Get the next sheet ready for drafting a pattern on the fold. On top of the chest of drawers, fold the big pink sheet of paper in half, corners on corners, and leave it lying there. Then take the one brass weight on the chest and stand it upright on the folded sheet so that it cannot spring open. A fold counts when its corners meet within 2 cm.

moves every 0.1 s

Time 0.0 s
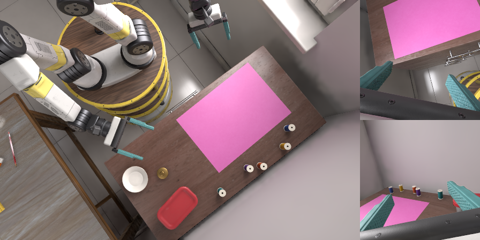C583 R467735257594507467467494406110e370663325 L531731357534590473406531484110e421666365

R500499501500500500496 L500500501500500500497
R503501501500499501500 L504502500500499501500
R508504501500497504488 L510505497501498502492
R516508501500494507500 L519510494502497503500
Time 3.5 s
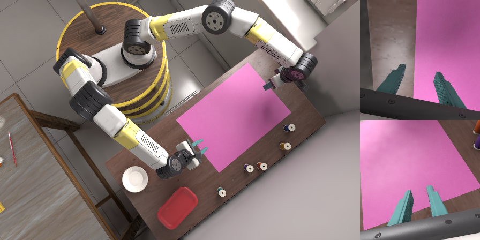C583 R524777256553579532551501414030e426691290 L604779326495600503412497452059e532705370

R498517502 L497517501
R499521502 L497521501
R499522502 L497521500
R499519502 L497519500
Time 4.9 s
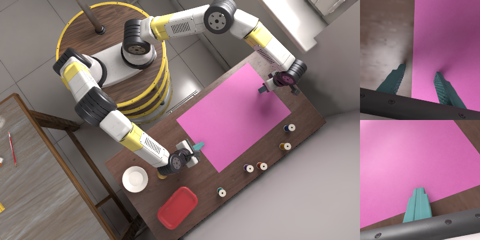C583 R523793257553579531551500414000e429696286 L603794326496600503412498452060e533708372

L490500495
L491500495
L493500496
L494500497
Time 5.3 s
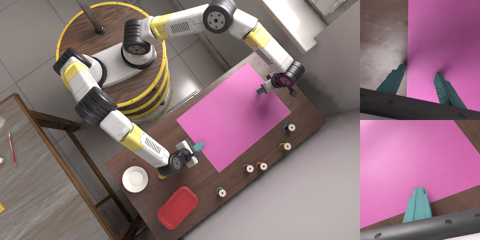C583 R523793257553579531551500414000e429696286 L601794325496600503412498452060e532706372

L495498497
L496496498499500502500
L498491499498500503500
R498501501500500500500 L497486500497500503500
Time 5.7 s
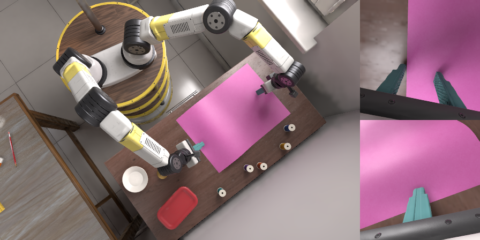C583 R523793257553579531551500414000e429696286 L600793323494600502412495452059e533706372

L496483499494500502500
L495482498491499501500
L494484497489499499500
L493486497487499498500
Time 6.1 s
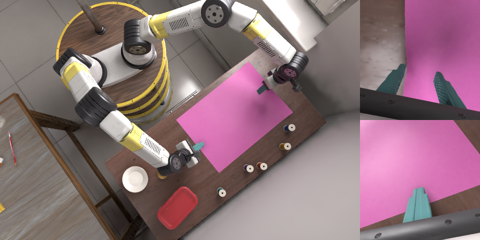C583 R523793257553579531551500414000e428696286 L598786322493599489413489452059e530702377

L493486496487498497500e491489526
L493487496487498496500
L492488495487498496500
L491488494487498496500
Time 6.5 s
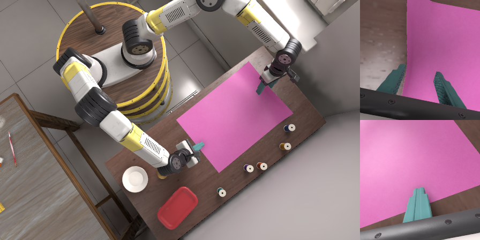C583 R523793257553579531551500414000e428696286 L596781320499595470414484452059e524696388

L491489494488497495500
L491490494489495494460
L491490492491493493460
L491490491493491492460
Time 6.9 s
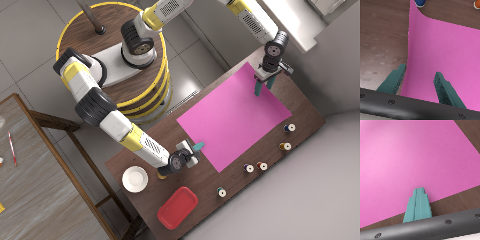C583 R523793257553579531551500414000e428696286 L592777317510589455416484448059e516689395

L491491491497490492500
L492491492500490493460
L495494495501494496464
hold
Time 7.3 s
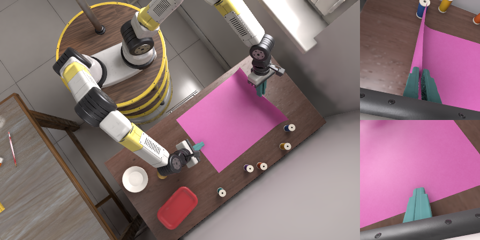C583 R523793257553579531551500414000e428696286 L590773313525586456422491438001e507681392

hold
R499501501 L498499501500500500500
hold
hold
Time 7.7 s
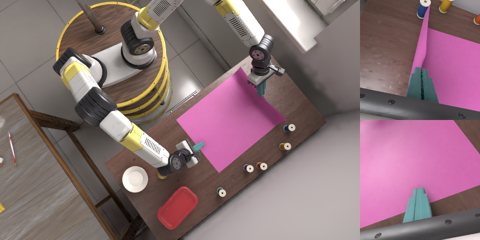C583 R523793257553579531551500414000e429696286 L590774313525586456422491438001e507681392

hold
hold
hold
L498498501
L497498501
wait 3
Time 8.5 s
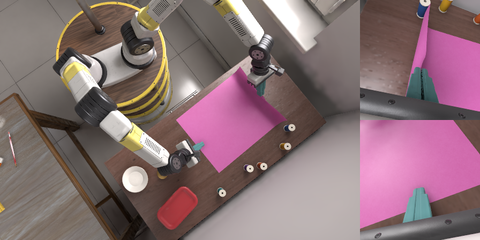C583 R523793257553579531551500414000e429696286 L589773314525586456422491438001e506680392

L495492498
L490485494
L483477489
L478471484499500501500
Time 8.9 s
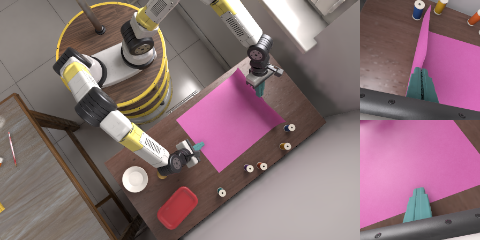C583 R523793257553579531551500414000e429696286 L585768311525586456422491438001e502677390

L472471480498500502500
L468474476498500502500
L464483473498500503500
L461491472497500504500
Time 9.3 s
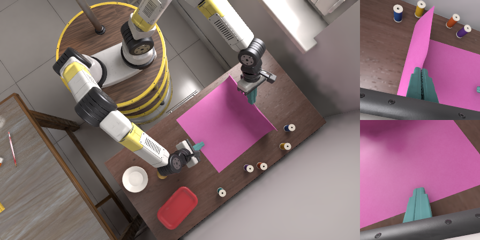C583 R523793257553579531551500414000e429696286 L572757300522586454423487438001e492671384

L460498471497500504500
L460503471497500503500
L461507470497500503500
L462508472e494497487
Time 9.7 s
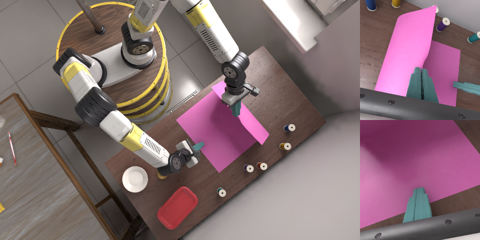C583 R523793257553579531551500414000e429696286 L555759286518585450424480438001e486668380

L469509478499501501500e495498487
L475508483e497499489
L479509486e498499488
L480509486e496499485
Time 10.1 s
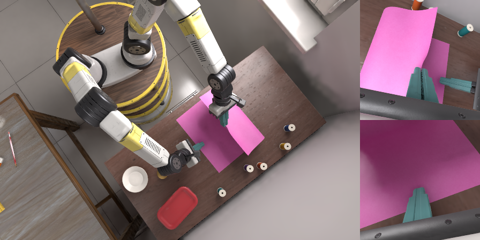C583 R523793257553579531551500414000e429696286 L544763277517585450424479439001e483667374

L480511487e495499484
L481512487e496499483
R498498500 L481514487e496500482
R495488497 L481518487e498501480
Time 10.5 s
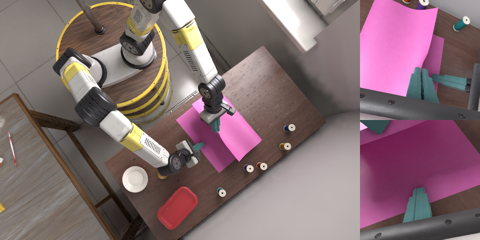C583 R523793257553579531551500414000e429696286 L536769271517585450424479439001e480666367

R495475491500500500516 L481520487e499502479
R503465482 L484516490e500502482
R513462475500500500535 L489511494
R521463472 L495505497
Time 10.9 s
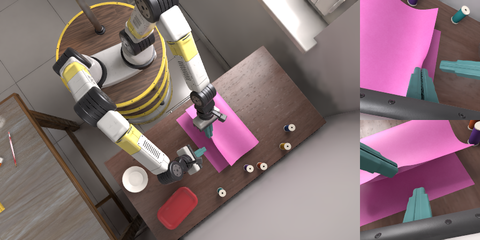C583 R525779250553579531551500414001e429696286 L530776266517585450424479439001e480667361

R523467473500500500540
R518475479500500499521
R511483487500500499500
R504492494
